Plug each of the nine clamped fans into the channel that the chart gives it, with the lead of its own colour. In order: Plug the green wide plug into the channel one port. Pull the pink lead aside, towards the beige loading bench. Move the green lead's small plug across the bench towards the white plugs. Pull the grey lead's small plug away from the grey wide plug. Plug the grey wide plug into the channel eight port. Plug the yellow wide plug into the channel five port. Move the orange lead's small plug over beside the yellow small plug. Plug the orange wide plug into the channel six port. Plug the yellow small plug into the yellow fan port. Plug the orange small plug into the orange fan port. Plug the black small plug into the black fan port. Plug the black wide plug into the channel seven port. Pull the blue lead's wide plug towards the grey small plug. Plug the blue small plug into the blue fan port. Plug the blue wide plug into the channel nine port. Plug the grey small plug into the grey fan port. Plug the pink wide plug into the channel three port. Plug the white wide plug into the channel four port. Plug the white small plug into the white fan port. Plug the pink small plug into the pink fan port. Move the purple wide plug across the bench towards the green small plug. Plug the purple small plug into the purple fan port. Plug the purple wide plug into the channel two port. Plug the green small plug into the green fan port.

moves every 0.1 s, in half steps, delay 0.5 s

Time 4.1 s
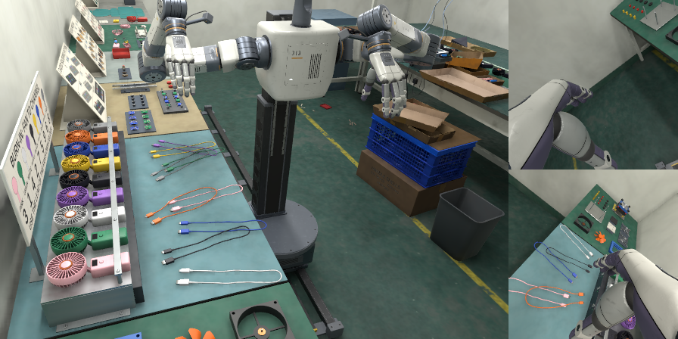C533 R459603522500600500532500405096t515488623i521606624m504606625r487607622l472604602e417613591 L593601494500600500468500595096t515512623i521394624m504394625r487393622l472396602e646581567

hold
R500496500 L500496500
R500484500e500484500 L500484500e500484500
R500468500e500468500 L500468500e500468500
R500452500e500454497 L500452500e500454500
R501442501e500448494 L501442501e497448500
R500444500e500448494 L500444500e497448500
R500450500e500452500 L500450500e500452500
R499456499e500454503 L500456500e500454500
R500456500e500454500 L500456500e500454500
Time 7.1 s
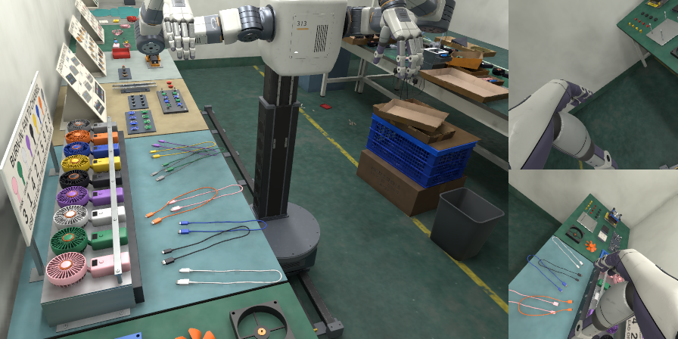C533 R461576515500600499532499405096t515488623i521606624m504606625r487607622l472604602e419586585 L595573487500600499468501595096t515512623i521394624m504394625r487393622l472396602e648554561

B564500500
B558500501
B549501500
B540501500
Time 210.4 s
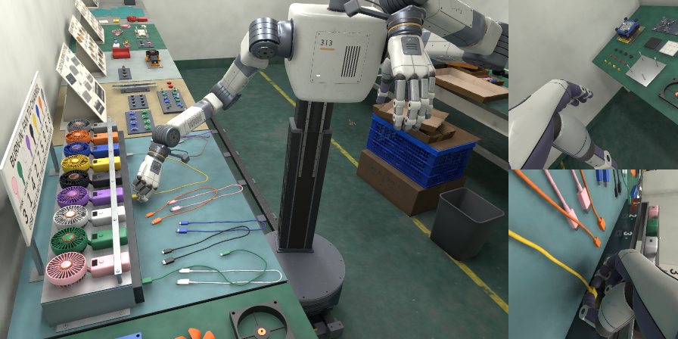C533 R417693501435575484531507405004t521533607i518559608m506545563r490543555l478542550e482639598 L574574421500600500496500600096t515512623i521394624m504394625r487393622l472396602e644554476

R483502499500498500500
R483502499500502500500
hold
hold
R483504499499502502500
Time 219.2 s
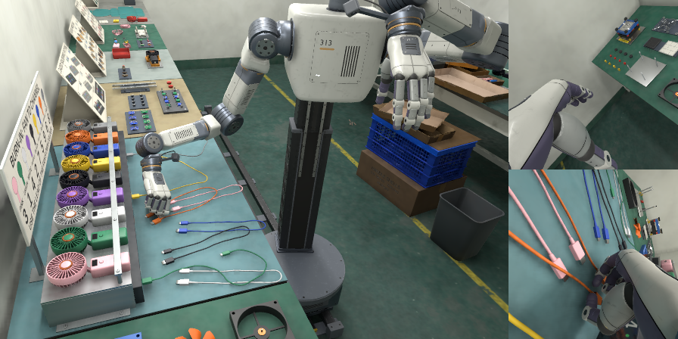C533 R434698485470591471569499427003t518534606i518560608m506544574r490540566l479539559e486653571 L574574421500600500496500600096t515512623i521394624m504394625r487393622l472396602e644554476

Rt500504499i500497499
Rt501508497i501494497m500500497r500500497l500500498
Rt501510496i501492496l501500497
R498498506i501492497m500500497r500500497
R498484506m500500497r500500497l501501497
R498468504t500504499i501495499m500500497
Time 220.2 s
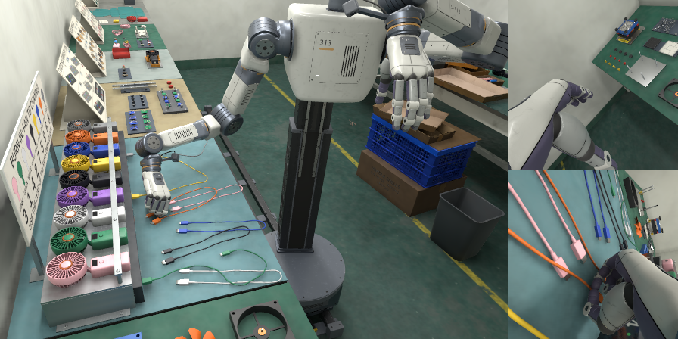C533 R434698486470591472569500427000t518539604i519553605m507544570r491540563l479539557e486653571 L573574421500600500496500600096t515512623i521394624m504394625r487393622l472396602e644554476

Rm500501498
Rt500503499l500501499
Rt500504499i501497499r499501499
hold
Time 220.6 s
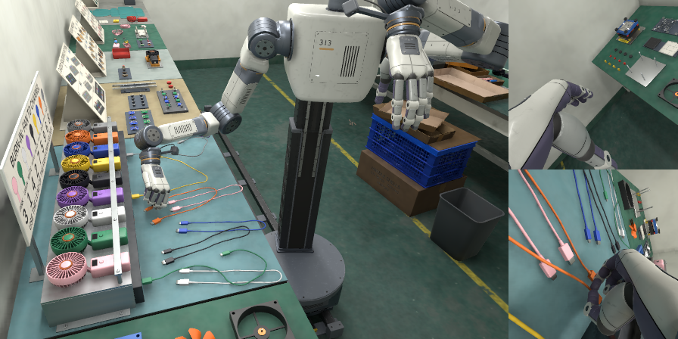C533 R433692486470591472569500427000t518539605i519552606m507544566r490540559l479540554e485652572 L573573421500600500496500600096t515512623i521394624m504394625r487393622l472396602e644554476

Ri501496498r499502499
Rt500504498
Rr500501500
R502498501
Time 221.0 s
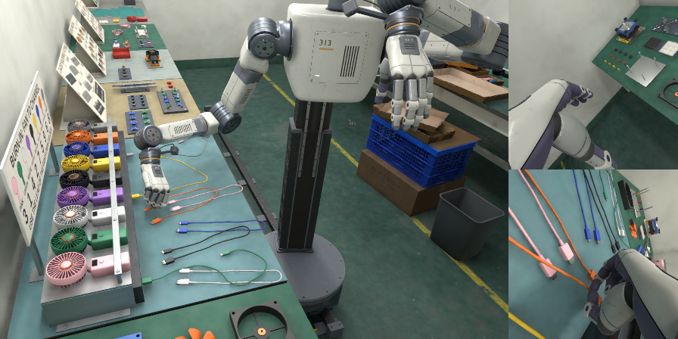C533 R433692486470591472569500427000t518538606i519551607m507545564r490541557l479541552e485652572 L573574421500600500496500600096t515512623i521394624m504394625r487393622l472396602e644554476

R503478508
R506452520502502501500
R509422534502504501500e504492530
R510406548502506501500
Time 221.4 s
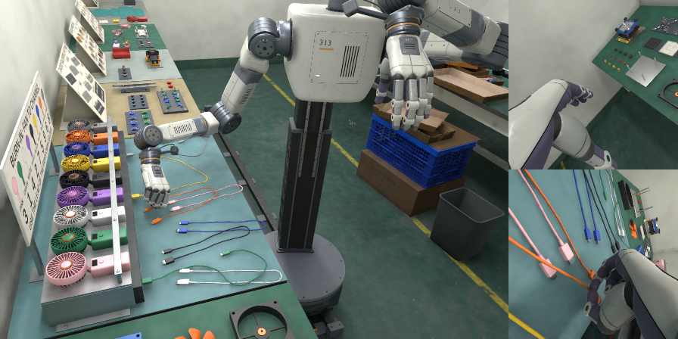C533 R433692486470591472569500427000t518539606i520552608m507545564r489543557l478541552e485652572 L573574421500600500496500600096t515512623i521394624m504394625r487393622l472396602e644554476

R505412570502510501500t500505497i500495497
R497430588503512503500t500506497i500494497m500500499r500500499
R489456606504516502500t501507496i502493496l500501499
R483476615504516502500t501508495i502492495e537484564
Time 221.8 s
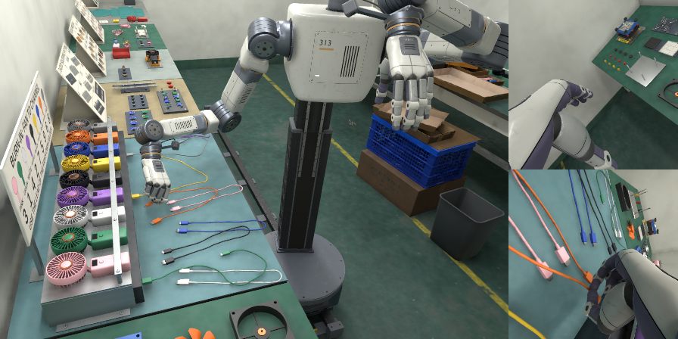C533 R434686488469591472568501427000t518539606i520552608m507545564r490543557l478541552e485651574 L573574420500600500496500600096t515512623i521394624m504394625r487393622l472396602e644554476

R479488619504516502500t501509495i501491494e543482560
R479492619505516504500t500510495e542480558
R477492619505516502500t501509495e541476557
R479492619505516502500t501508496i502493496e538476554
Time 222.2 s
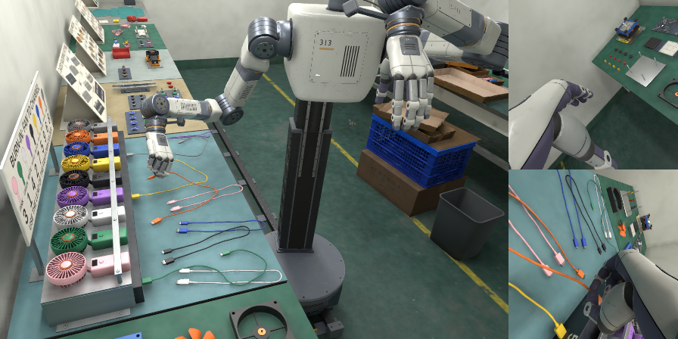C533 R435671502466591476563503422000t518539606i519551608m507545563r490543556l478541552e486649584 L573574421500600500496500600096t515512623i521394624m504394625r487393622l472396602e645554476

R477492619504516502500t501507496i501493496e536474548
R477492619505516502500t500506497i499494496e535474544
R469494615505516504500t498505497i496496497
R458500611505516504500
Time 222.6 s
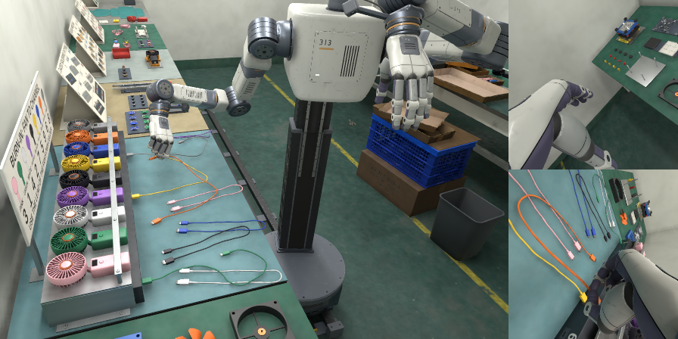C533 R431668525462591482554506416000t518539606i519551608m507545563r490543556l478542551e494645596 L573574421500600500496500600096t515512623i521394624m504394625r487393622l472396602e645554476

R434510591504514502500
R411518570504512502500t501505498
R396526544504510502500t501505497i501495497
R394532528504508502500t501506497i501494496
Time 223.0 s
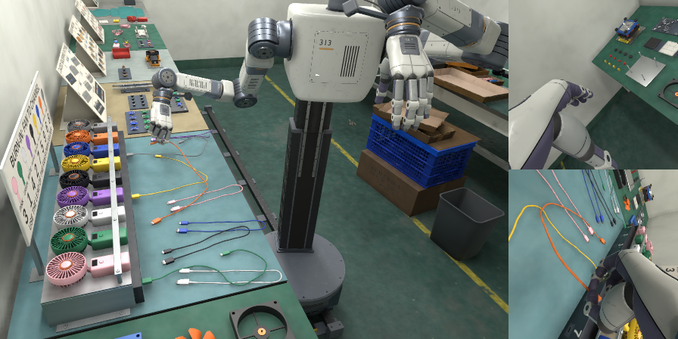C533 R426666548459591488545509411000t518539606i520551608m507545563r490543556l478542551e501640605 L573573421500600500496500600096t515512623i521394624m504394625r487393622l472396602e644554476

R410530511t502507496i502493496
R434526497t502508496i502492495
R464514493t501509495
R485506494t500510494i499491494
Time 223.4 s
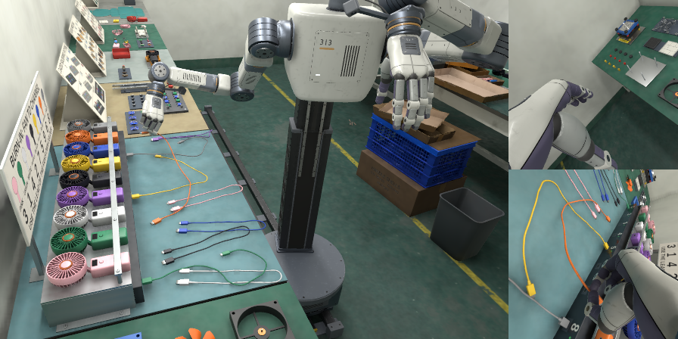C533 R413668565457590494537511408000t517539606i519551608m507545563r490543556l478542551e499636610 L573574421500600500496500600096t515512623i521394624m504394625r487393622l472396602e645554476

Rt502508496i502493496
Rt501505497i501496497
hold
Ri500495497
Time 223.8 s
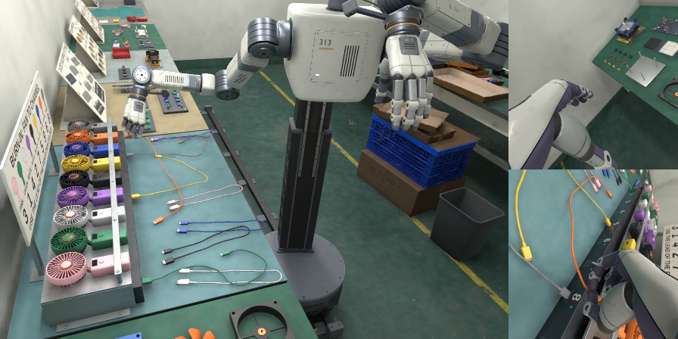C533 R397674567457590496534512407000t518539607i520551608m507545563r490543556l478542551e485633606 L573574421500600500496500600096t515512623i521394624m504394625r487393622l472396602e645554476

R500500500
Rl501499501
hold
Rm500500501
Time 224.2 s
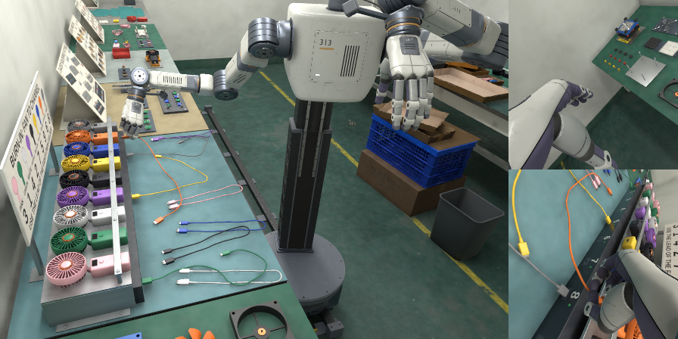C533 R396674567457590496534512407000t517539607i520551608m507545563r490543556l478542551e483633605 L573574421500600500496500600096t515512623i521394624m504394625r487393622l472396602e645554476

R499500502490502498500
R499500502479502493500
R498500504470502489500
R497498501467502486500
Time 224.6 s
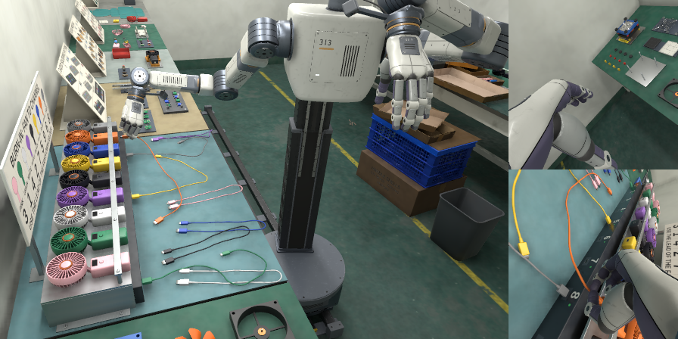C533 R396674567457590496534512407000t517539607i519551608m507545563r490543556l478542551e483633605 L573574421500600500496500600096t515512623i521394624m504394625r487393622l472396602e645554476

R497498501467502486500
R497500501469502486500
R499500502468502488500
R499500502468502488500
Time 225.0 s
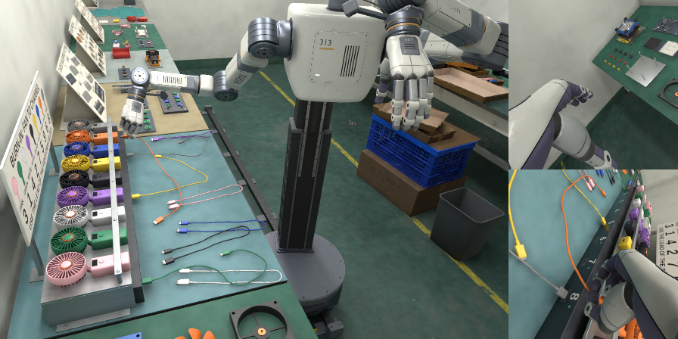C533 R396674567459591489533503406000t517539607i519551608m507545564r490543556l478541552e483634605 L573574421500600500496500600096t515512623i521394624m504394625r487393622l472396602e645554476

R498500504468502488500
R497500503471500487500
R497500501478500490500
hold
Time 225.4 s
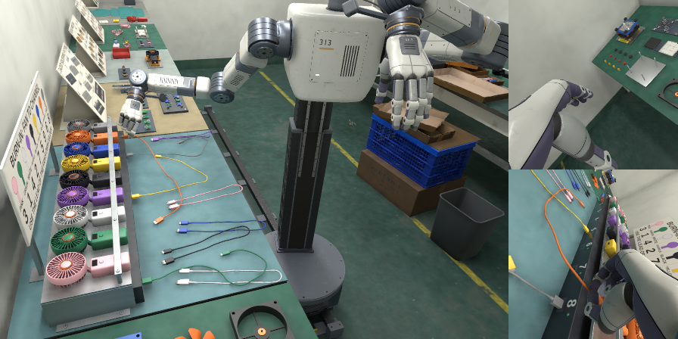C533 R396674566467589470532480407000t517539607i519551608m507545564r490543556l478541552e481635602 L573574421500600500496500600096t515512623i521394624m504394625r487393622l472396602e645554476

hold
hold
R501500503488500497500
R498500504477498492500
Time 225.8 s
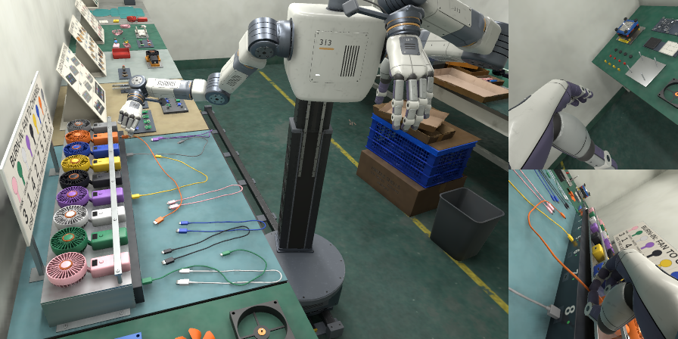C533 R396673566474584452528459413000t517539607i519551608m507545564r490543556l478541552e477635599 L573574421500600500496500600096t515512623i521394624m504394625r487393622l472396602e645554476

R498502504470498489500
R497502501470498489500
R499502502470498489500
R499500502474498491500
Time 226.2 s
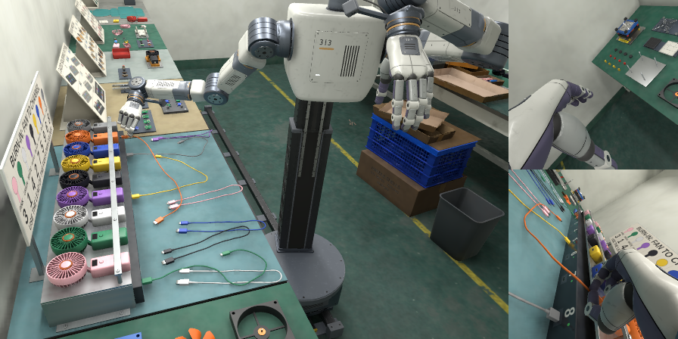C533 R396673566475582449528456415000t517539607i519551608m507545564r490543556l478541552e476635598 L573574421500600500496500600096t515512623i521394624m504394625r487393622l472396602e645554476

R499500502483498493500
R500500500493500497500
hold
R500500500
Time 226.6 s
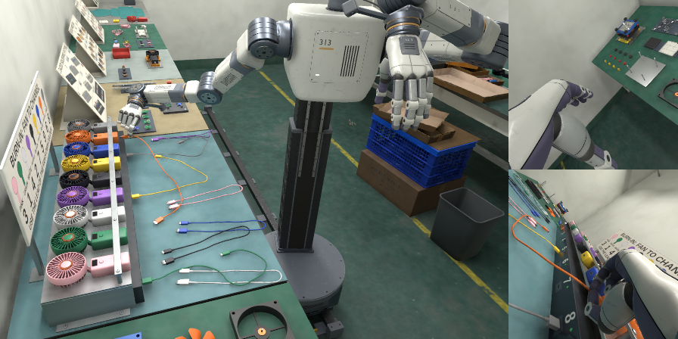C533 R396673566480573434525439425000t517539607i519551608m507545564r490543556l478541552e470633595 L573574421500600500496500600096t515512623i521394624m504394625r487393622l472396602e645554476

hold
hold
R497498503501498498500
R494494504502496496500
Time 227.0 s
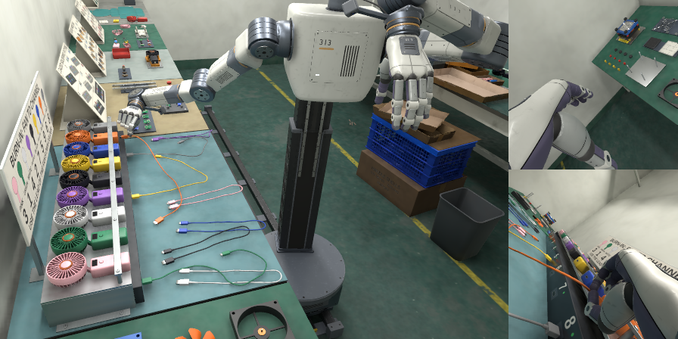C533 R396673566484566427523430432000t517539607i519551608m507545564r490543556l478541552e464630592 L573574421500600500496500600096t515512623i521394624m504394625r487393622l472396602e645554476

R493494501
R495500498
R497504497
R495504496
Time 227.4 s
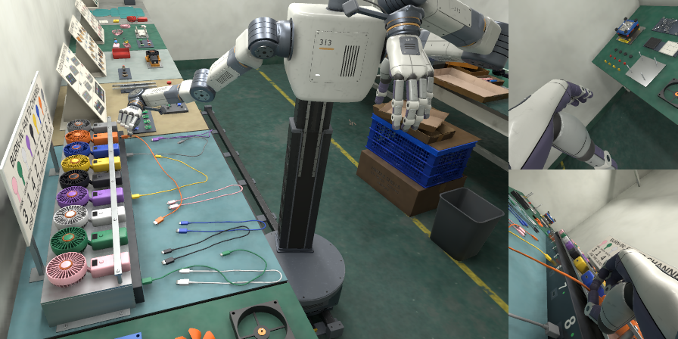C533 R396673566484566427523430432000t517539607i519551608m507545564r490543556l478541552e464630592 L573574421500600500496500600096t515512623i521394624m504394625r487393622l472396602e645554476

R497504497
R495504496
R495502496
R493500497
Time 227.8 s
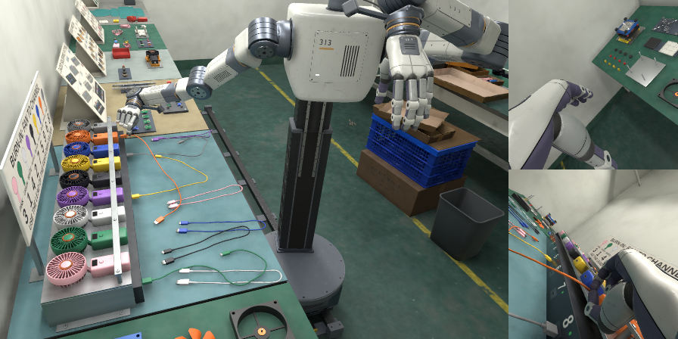C533 R394672566486567427523430432000t517539607i519551608m507545564r490543556l478541552e461627592 L573574421500600500496500600096t515512623i521394624m504394625r487393622l472396602e645554476

R490498498t501507497i501494496m500500499
R488500497504500502500t501508496i501493495l500501500
R491500496514500504500i502492495
R492500494526500509500t501509495l500500499
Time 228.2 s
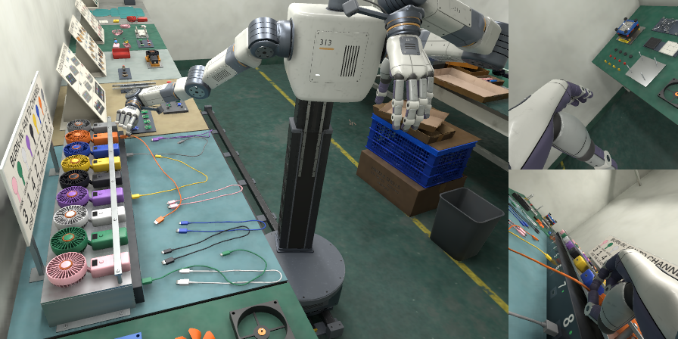C533 R394673566486567427523430432000t517539606i519551608m507545564r490543556l478541552e460626591 L573574421500600500496500600096t515512623i521394624m504394625r487393622l472396602e644554476

R494498493534500513500t500510495i500491494
R493498491536500513500i502491494
R493500491536500513500
R493500491536500513500
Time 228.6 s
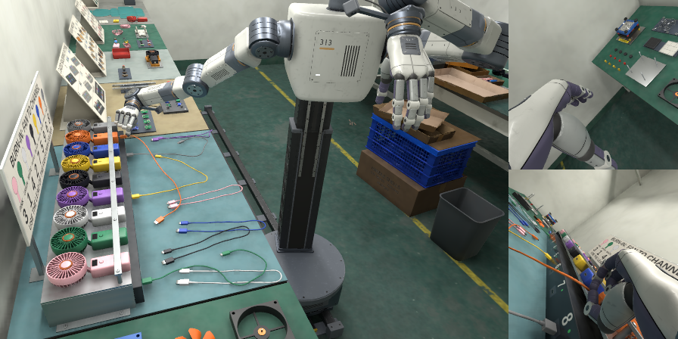C533 R393673566486568428523431431000t518539606i522551608m507545563r490543556l478542551e458625590 L573574421500600500496500600096t515512623i521394624m504394625r487393622l472396602e644554476

R492500492536500513500
R492500492534500513500
R492500492536500513500
R491502492536500513500
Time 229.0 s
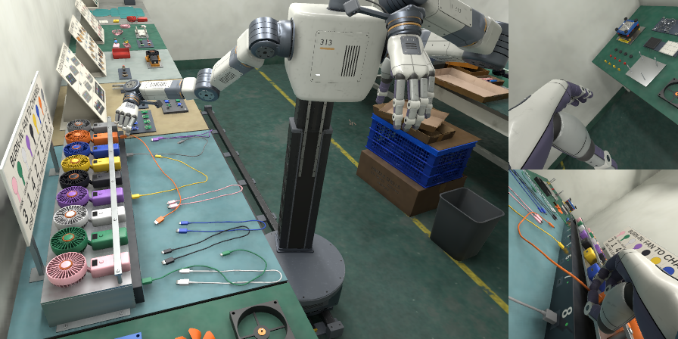C533 R393673566481581444528450418000t518540606i519551608m507545563r490543556l478542551e467631595 L574573421500600500496500600096t515512623i521394624m504394625r487393622l472396602e644554476

R491502490536500513500
R491502492536500513500
R491502492536500513500
R491502492536500513500
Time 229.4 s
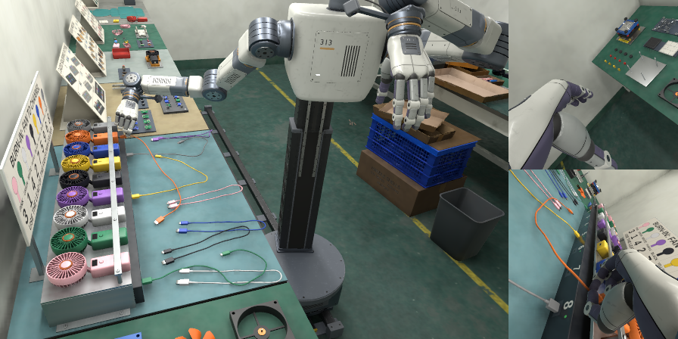C533 R393674566474589464531472409000t518540606i519551608m507545563r490543556l478541551e473632599 L574573421500600500496500600096t515512623i521394624m504394625r487393622l472396602e644554476

R491502492536500513500
R491504492536500512500
R491504492536500513500
R491502492536500513500e492492503
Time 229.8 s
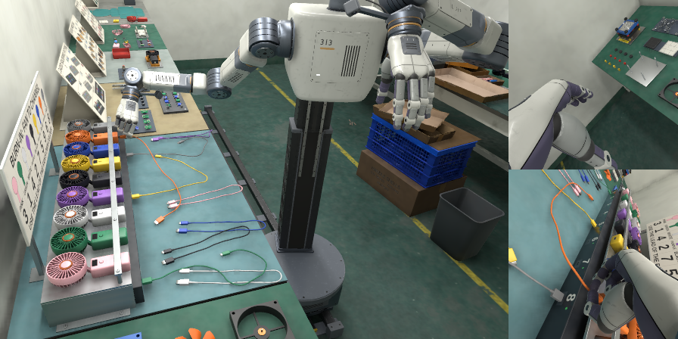C533 R393674566466593486533497406000t518540606i520551608m507545563r490543556l478541551e477632603 L574573421500600500496500600096t515512623i521394624m504394625r487393622l472396602e644554476

R491502492536500513500
R491504492536500512500
R490504493536500513500
R490504493536500513500
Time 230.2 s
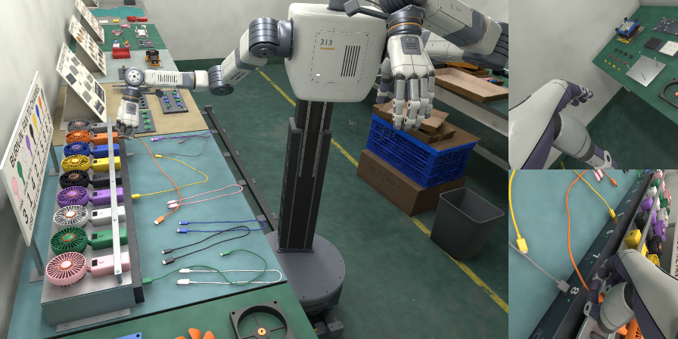C533 R393674566459591508532522408000t518540606i520551608m507545563r490543556l478541551e478629606 L574573421500600500496500600096t515512623i521394624m504394625r487393622l472396602e644554476

R490504493536500513500
R490504493532500512500
R490502493515498506500
R489500495495498498500
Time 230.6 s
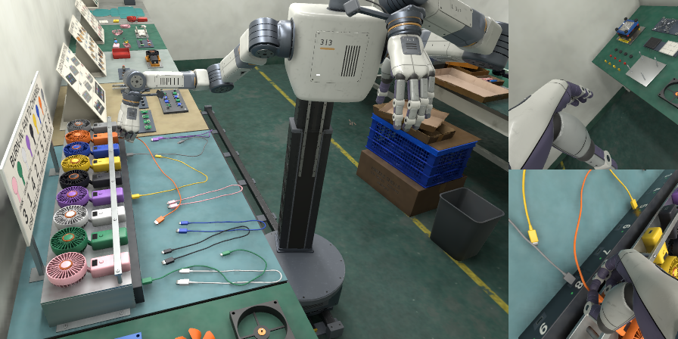C533 R393674566451582531528548417000t518539606i520551608m507545563r490543556l478541551e477627608 L574573421500600500496500600096t515512623i521394624m504394625r487393622l472396602e644554476

R488500497481500494500
R487500499479500493500
R488500497485500495500
hold
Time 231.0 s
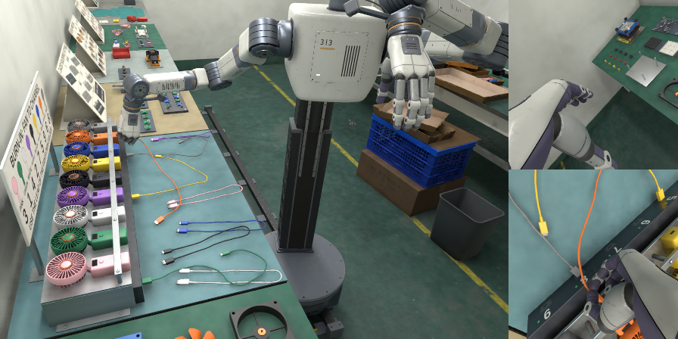C533 R393674567446571545524565428000t518540606i520551608m507545563r490543556l478541551e475625608 L574573421500600500496500600096t515512623i521394624m504394625r487393622l472396602e644554476

hold
hold
R514504504
R538508512497500501500
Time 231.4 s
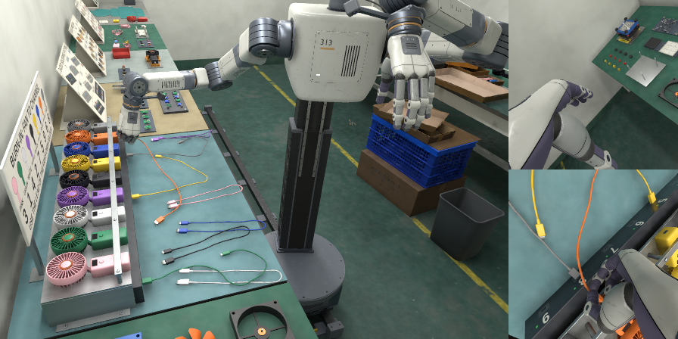C533 R393674567449577538527556422000t518540606i520551608m507545563r490543556l478541551e476626608 L574573421500600500496500600096t515512623i521394624m504394625r487393622l472396602e644554476

R551510518487504501500
R550508515472510499500t501507496i501493496
R548508514463512499500t501504497i501495497
R549512513461514498500e580534502
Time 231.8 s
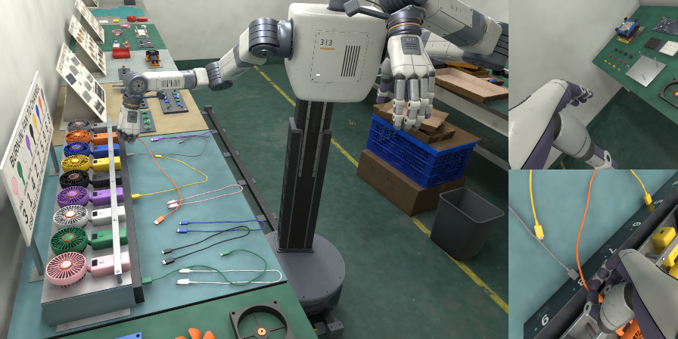C533 R393674566449578537527555421000t518540606i520551608m507545563r490543556l478541551e476626608 L574574421500600500496500600096t515512623i521394624m504394625r487393622l472396602e645554476

R551520509462516497500l500500501
R552524505464518497500
R554528502469522497500m500500501
R553530499473528497500l501500500e578520492
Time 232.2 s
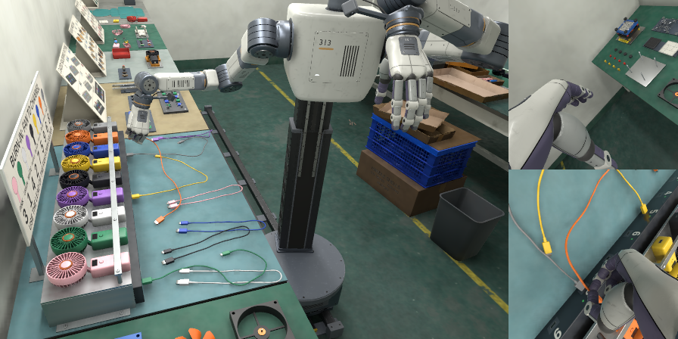C533 R402676569450582529524545414000t517540607i519551608m507545563r490543556l478541551e486628612 L573574421500600500496500600096t515512623i521394624m504394625r487393622l472396602e644554476

R549530493474532495500e569508497
R542532488476532496500e562498503
R537538479477528497500e550494506
R531546468484524497500e535492509
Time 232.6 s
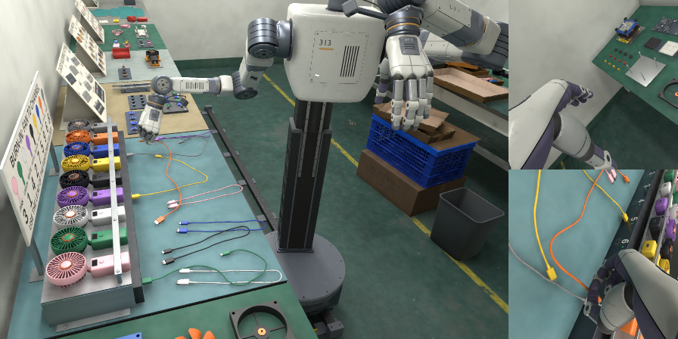C533 R412680570454588514515523404000t518539607i520551608m507545563r490543556l478542551e501634612 L573574421500600500496500600096t515512623i521394624m504394625r487393622l472396602e644554476

R519544460492516499500r500500501e513494506
R507538459498512499500e495496502
R499524471e491498500
hold
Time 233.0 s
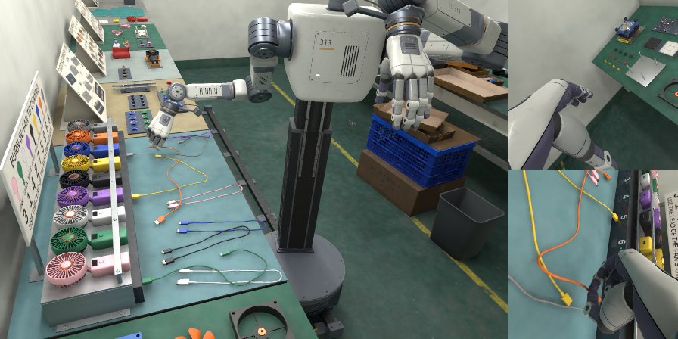C533 R421686568458591507495506400000t518539607i520551608m507545564r490543556l478542551e515637611 L573573421500600500496500600096t515512623i521394624m504394625r487393622l472396602e644554476

hold
hold
hold
hold
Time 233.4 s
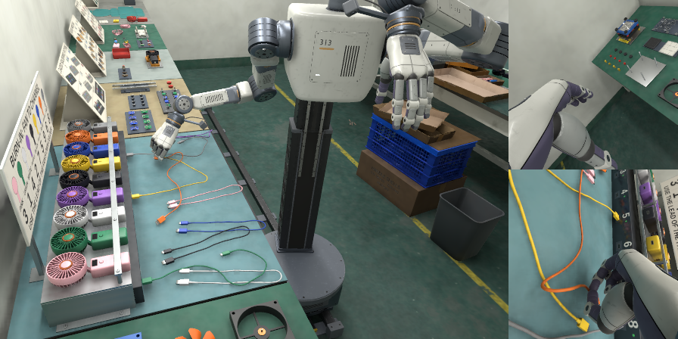C533 R424694561460591507484501401000t518539607i520551608m507545564r490543557l478541551e519636612 L573573421500600500496500600096t515512623i521394624m504394625r487393622l472396602e644554476

hold
hold
hold
hold
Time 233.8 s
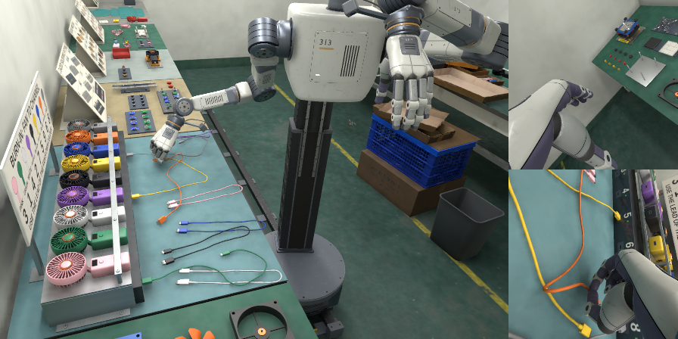C533 R424694560460591507484501401000t518539607i520551608m507545564r490543557l478541551e518636612 L573574421500600500496500600096t515512623i521394624m504394625r487393622l472396602e645554476

hold
R483500488500488500500e464490513
R466502479498474499500e433486514
R451504472500466500500e414488508
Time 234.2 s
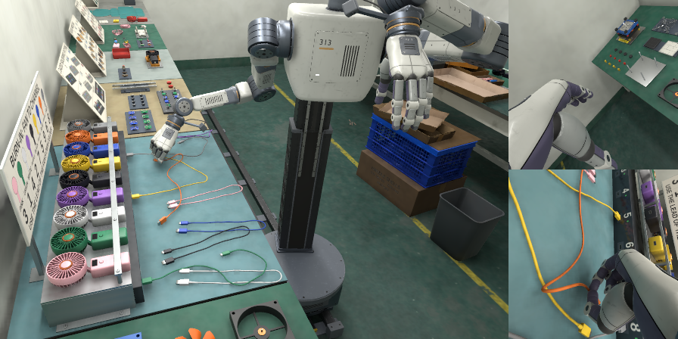C533 R424694560460591507484501401000t518539607i520551608m507545564r490543557l478541551e518636612 L573574421500600500496500600096t515512623i521394624m504394625r487393622l472396602e645554476

R456510472500468500500e421492496
R469520476500478500500e441494494
R486526483e468498493
R499522493t500506497e489504495
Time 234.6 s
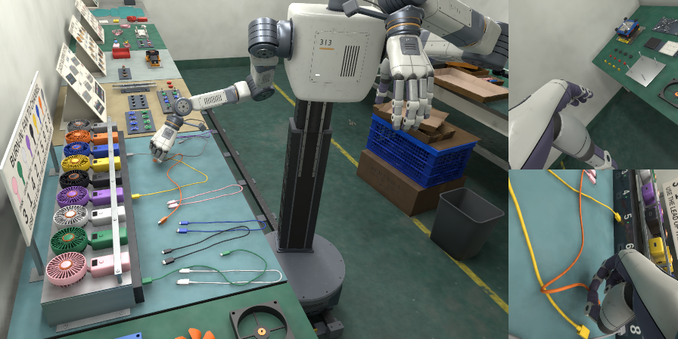C533 R422694559460591505488500401000t518539607i520551608m507545564r490543557l478541551e517635613 L573574421500600500496500600096t515512623i521394624m504394625r487393622l472396602e644554476

Re499504497
Rr500500499
Rt501507496i501494496m500500499
Rt501508496i501493496
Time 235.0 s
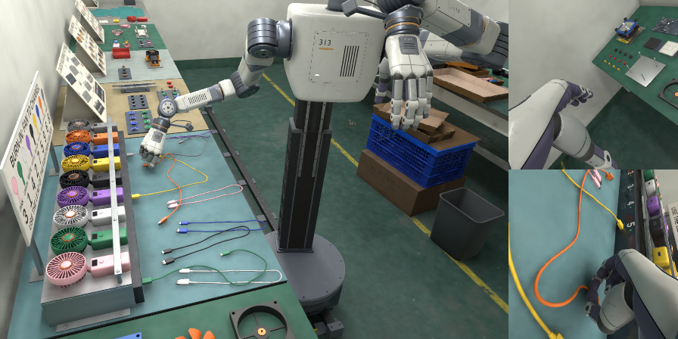C533 R415697554460591498506500400000t518539607i520551608m507545564r490543557l478541551e502633613 L573573421500600500496500600096t515512623i521394624m504394625r487393622l472396602e644554476

Rt501509495i501492495
R503508499500500500500t501510495
Rt501511494i501491494
Rt501511495
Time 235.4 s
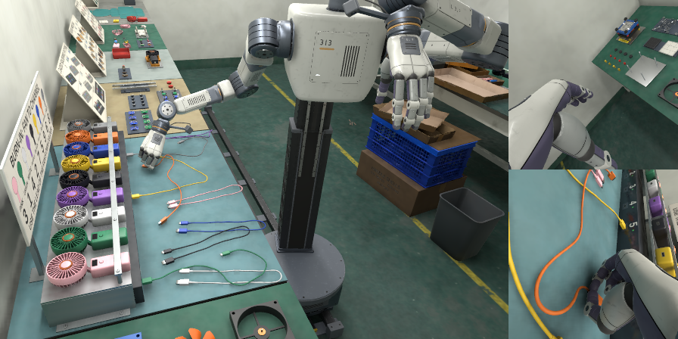C533 R415698553459591497507500400000t518539606i520550608m507545564r490543557l478541551e500633613 L573574421500600500496500600096t515512623i521394624m504394625r487393622l472396602e644554476

hold
hold
hold
Rt500508495i500494495m500500501r500500501
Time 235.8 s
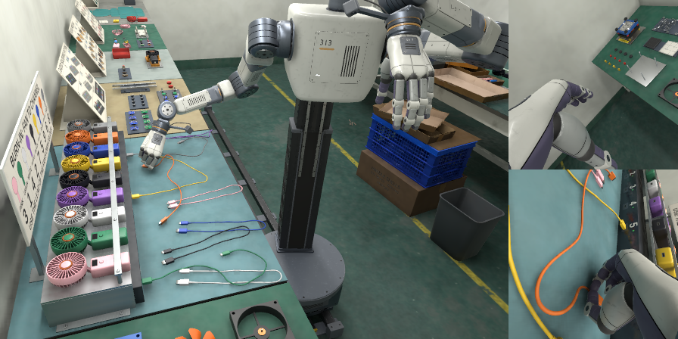C533 R415698553459591497507500400000t518539606i519550607m507545563r490543556l478541551e500633613 L573574421500600500496500600096t515512623i521394624m504394625r487393622l472396602e644554476

Rt500499498i499503498m500499505r500498503l501499503
Rt499490501i497513500m499499509r500498505l501497505
Rt498488501i496517501m499501508r500498508l500499505
R502504501t499489501i497518503m500500506l500499503
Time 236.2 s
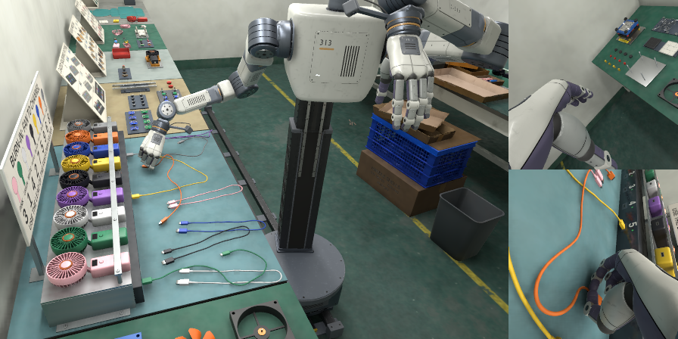C533 R415698553459591497507500400000t518539606i520550608m507545563r490543556l478541551e500633613 L573574421500600500496500600096t515512623i521394624m504394625r487393622l472396602e644554476

Rt499491501i496513501r500500504l500500502
Rt500493501i497509501l500500502
hold
Rt501502500i500498500
